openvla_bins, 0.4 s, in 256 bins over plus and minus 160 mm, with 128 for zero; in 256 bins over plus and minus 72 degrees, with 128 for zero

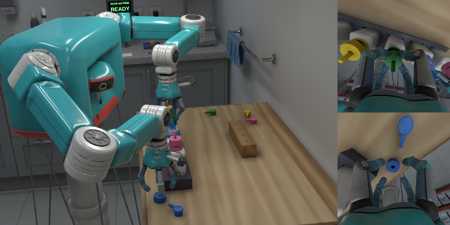R -26 212 1240, 5 93 38, -99 9 -8, 54, tips 0 -34 123, 33 0 123, 0 34 123, -34 0 123. L 4 16 1450, 7 92 39, 91 10 -40, 29, tips 0 21 122, 22 0 122, 0 -21 122, -21 0 122. Base. Camera 730, -5 -92 -38

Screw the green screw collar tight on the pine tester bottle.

128 128 128 128 128 128 108 128 128 128 128 128 128 128 128 128 128 128 128 128 129 128 134 206 162 28 128 129 129 130 128 129 128 126 129 126 128 129 128 128 128
